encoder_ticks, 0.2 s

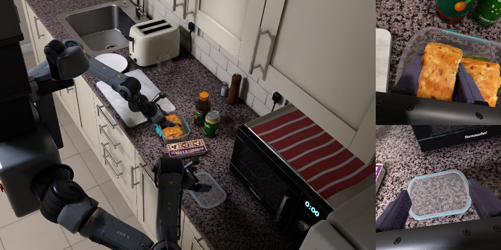R joints 58 57 -53 126 -77 -52 -41, 545 -250 116, 77 -1 -64, -1 -100 0, 94. L joints 95 37 -111 99 -39 -32 -48, 653 145 44, 70 -13 -71, -18 -98 0, 51. Torso joints 479. Base. Camera -83 -979 1318, 43 58 -69, 84 -55 7
2707,2691,1445,3483,1167,1458,1586,94,3131,2468,782,3171,1599,1684,1499,51,479,0,0,2048

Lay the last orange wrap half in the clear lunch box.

2707,2692,1445,3484,1167,1458,1586,94,3123,2461,779,3164,1606,1680,1495,50,479,0,0,2048
